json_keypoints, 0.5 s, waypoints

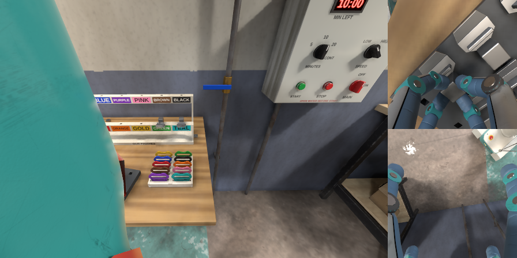R 537 -218 520, 0 0 -100, 0 100 0, 126, tips 0 -73 123, 72 0 123, 0 72 123, -72 0 123. L 45 477 45, 0 1 -100, -69 72 1, 13, tips 0 14 122, 13 0 122, 0 -13 122, -15 0 122. Base. Head 55 35. Camera 126 72 455, 47 67 -57, 82 -57 0
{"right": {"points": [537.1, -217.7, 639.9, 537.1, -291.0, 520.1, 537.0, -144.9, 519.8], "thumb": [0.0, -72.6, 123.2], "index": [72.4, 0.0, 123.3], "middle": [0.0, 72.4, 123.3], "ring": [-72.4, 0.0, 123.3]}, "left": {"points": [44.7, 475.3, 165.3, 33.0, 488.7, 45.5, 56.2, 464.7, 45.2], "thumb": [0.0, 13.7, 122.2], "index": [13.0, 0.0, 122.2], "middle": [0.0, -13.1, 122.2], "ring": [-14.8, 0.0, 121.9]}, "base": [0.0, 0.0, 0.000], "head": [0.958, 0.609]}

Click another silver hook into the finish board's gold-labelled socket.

{"right": {"points": [537.0, -218.0, 639.9, 537.0, -291.2, 520.0, 537.0, -145.1, 519.8], "thumb": [0.0, -72.5, 123.2], "middle": [0.0, 72.3, 123.3]}, "left": {"points": [51.5, 480.9, 217.3, 44.5, 489.5, 97.4, 58.4, 475.1, 97.2], "thumb": [0.0, -18.6, 94.5], "index": [-28.4, 0.0, 78.5], "middle": [0.0, 27.5, 79.6], "ring": [26.7, 0.0, 80.2]}, "base": [-0.2, 0.0, 0.000]}
